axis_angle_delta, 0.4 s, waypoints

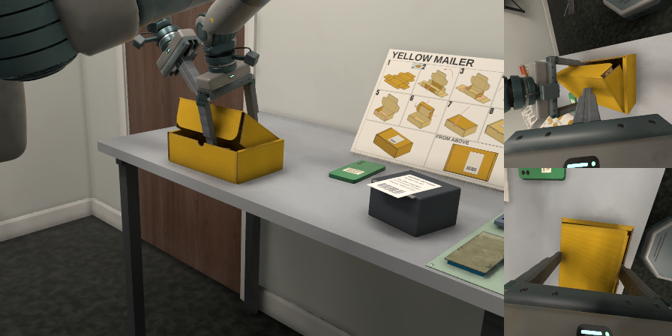R 661 8 79, 23 0 -97, -97 0 -23, 128. L 651 98 154, 1 -69 -72, 0 72 -69, 0. Base. Camera -204 -858 403, 70 65 -31, 69 -73 2

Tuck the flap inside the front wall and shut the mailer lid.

right position: -0.2 0.0 -0.8; rotation: 0.02 1.00 -0.01 2.1
left position: -2.3 -0.2 -1.8; rotation: -0.15 0.81 -0.56 0.8; gripper: 0.0
base: 0.0 0.0 0.0
